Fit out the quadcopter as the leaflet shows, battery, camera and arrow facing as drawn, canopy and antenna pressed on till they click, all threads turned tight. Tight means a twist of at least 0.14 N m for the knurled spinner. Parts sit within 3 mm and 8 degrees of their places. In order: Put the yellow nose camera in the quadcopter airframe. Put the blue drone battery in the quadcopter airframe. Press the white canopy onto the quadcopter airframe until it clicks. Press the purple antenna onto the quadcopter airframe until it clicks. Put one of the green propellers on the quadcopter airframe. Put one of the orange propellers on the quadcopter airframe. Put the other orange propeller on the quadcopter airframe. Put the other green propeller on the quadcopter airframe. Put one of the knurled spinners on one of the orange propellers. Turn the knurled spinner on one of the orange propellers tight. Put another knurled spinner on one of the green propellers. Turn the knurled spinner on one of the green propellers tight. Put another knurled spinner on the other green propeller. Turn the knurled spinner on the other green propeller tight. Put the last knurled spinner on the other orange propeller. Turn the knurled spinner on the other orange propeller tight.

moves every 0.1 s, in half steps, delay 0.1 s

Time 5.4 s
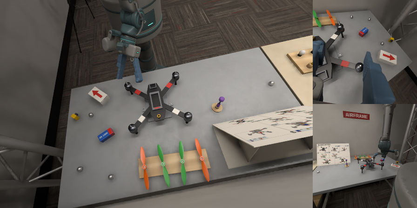C562 R440629355464568436413500550090e463490401

B493431500
B494433500
B494435500
B494439500
B495443500
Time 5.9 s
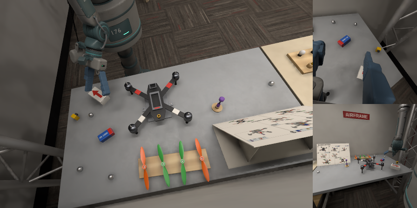C562 R405629341464568436413500550090e428490387

B495448500
B495453500
B496459500
B497466500
B497473500
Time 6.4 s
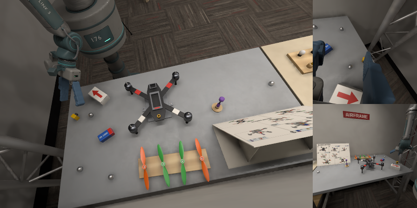C562 R379629331464568436413500550090e403490377

B498479500
B499486500
B499493500
hold
hold
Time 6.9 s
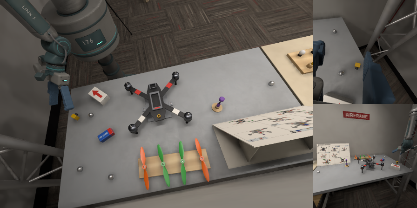C562 R370629327464568436413500550090e393490374

hold
hold
R501516506
R505536509
R508560509500502500500
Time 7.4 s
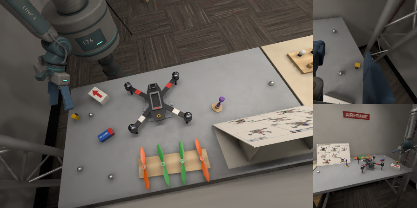C562 R370631328464568436413500550090e393492373

R505572509500504500460
R501572506500502500460
R498562501500502500460
R495548496
R496534493500500500469
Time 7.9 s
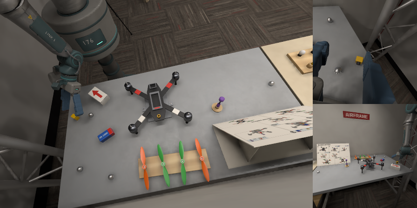C562 R371649329462568437414500552074e397510363

R497520495
R499510498
R500504500
hold
hold
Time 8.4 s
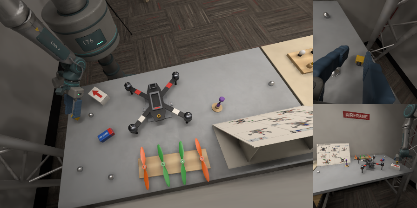C562 R370655327462568437414500552043e396516360

hold
R494504506
R488512507502500499500
R487518501
R492522495
R496522493
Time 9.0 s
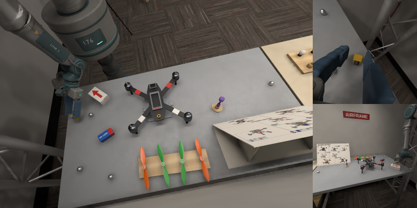C562 R368658327462569438414500552043e394519359

R499518494
R501508497
R504500500
R504496500
hold
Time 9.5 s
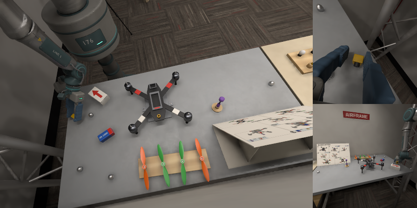C562 R368662325462569438414500552043e393523357

hold
R501498502500498500460
R501498502500498500460
R499498503500500500460
hold
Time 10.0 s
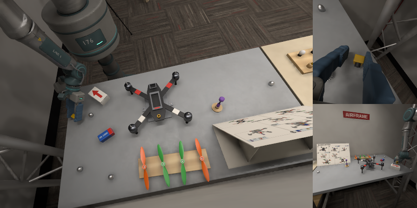C562 R368662325463569438414500551042e393523357

R502496503498500501475
hold
hold
hold
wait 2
R501478502
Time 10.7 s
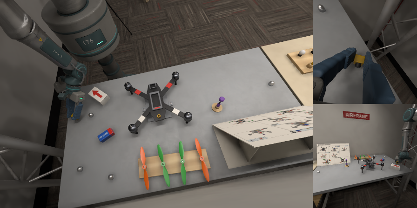C562 R368662325463568437414500551025e394523357

R508460502
R533448504500496500500
R561444505500492500500
R586450504500486500500
R602460506500482500500
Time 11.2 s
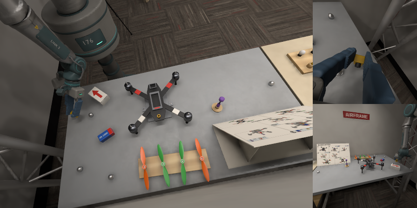C562 R375652326465569436413500549025e399513362

R608468510500480500500
R610472513500478500500
R608476517500478500500
R607476519499478498500
R607476522499478498500
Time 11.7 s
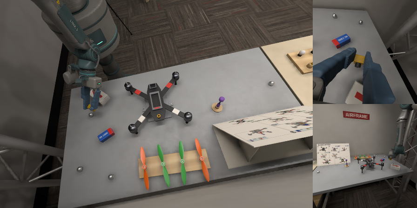C562 R403644328476569431405499532024e419505372

R607476527500478500500
R606476529500478500500
R606476532499478498500
R604476533499478498500
R603476536501478497500
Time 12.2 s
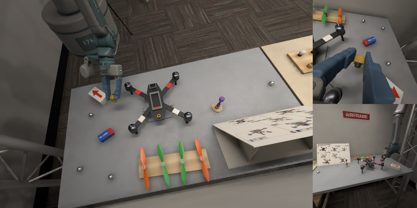C562 R432638335491568427401499512024e435499386

R602476541502478499500
R598476543500478500500
R598478546499478498500
R594484548501478497500
R582494544502482499500
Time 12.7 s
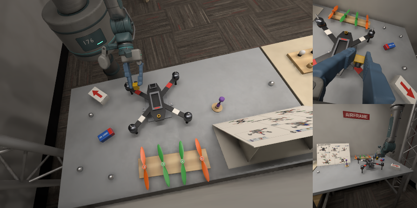C562 R460632346506568427400500492024e446494402

R567508537500488500500
R542526526
R520534514
R506530506501498497500
R499518503
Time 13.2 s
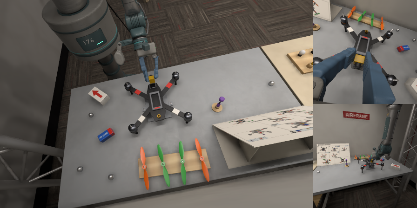C562 R476637354512568428401499483024e455499409

R497506502
hold
hold
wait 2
R495496499
hold
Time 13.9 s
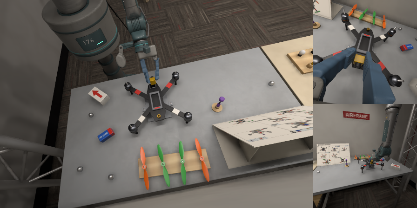C562 R476640355513568428402500482024e456501409

hold
hold
R493502497502502503500
R490508492
R491508493504502502500
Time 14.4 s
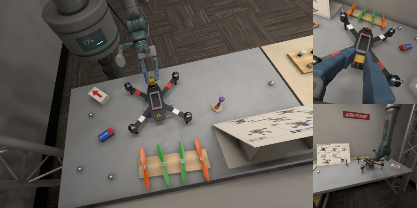C562 R475640354512569428401499483024e456501408

R495506499
R498504501500500500500
R498506501
R497508499
R496512500
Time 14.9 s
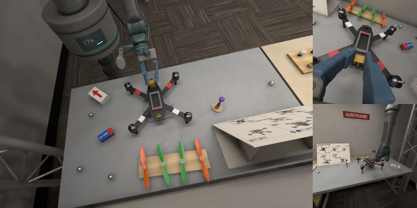C562 R475643353511570429401498483024e456503407

R497514502
R497512502
hold
R498500501
hold
hold
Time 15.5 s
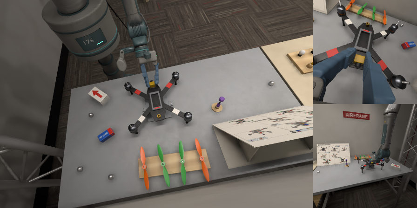C562 R475646353511569429401499483024e457506406

R496500500500500500513
R493500500
hold
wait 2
R497496502
hold
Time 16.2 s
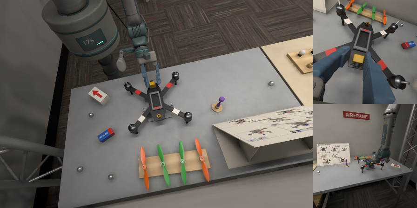C562 R474646353511570429401498483038e457507405

hold
R497482507
R494466513
R489452516
R484448512498502501500
R468458494499510505500
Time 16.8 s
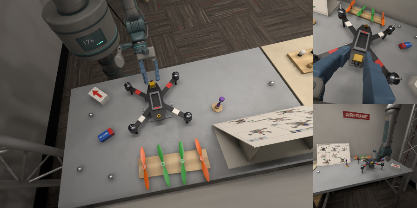C562 R473640355511569429401498483038e455501408

R450476472500520512500
R438492451503530517500
R431502443507538519500
R429510444512542516500
R430514446514544512513
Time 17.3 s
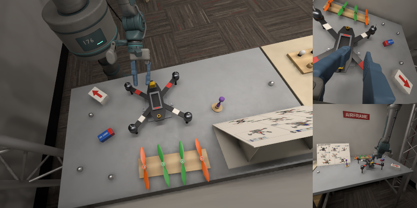C562 R460635347488571431401487504038e450497405

R430514446519544508500
R431514448523544500500
R434514449525544492500
R434514449525544487500
R437514449524542481500
